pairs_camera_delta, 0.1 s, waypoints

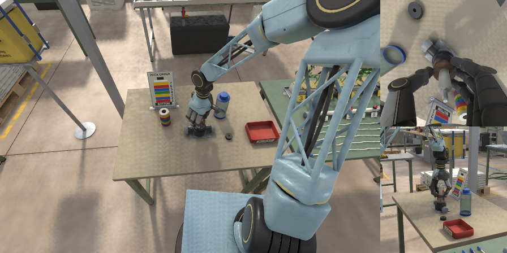R 55 -37 894, -1 59 81, -70 58 -43, 51, tips 0 -36 176, 30 24 177, 0 38 178, -30 25 177. Camera 828, 0 -58 -82

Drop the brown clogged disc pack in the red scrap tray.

position x=-1 y=-21 z=-31 rotation rx=-0.1 ry=+0.2 rz=+0.3 grip=-14 thumb thumb_x=+0 thumb_y=+15 thumb_z=-4 index index_x=+0 index_y=-2 index_z=-1 middle middle_x=+0 middle_y=-14 middle_z=-3 ring ring_x=+0 ring_y=-2 ring_z=-1
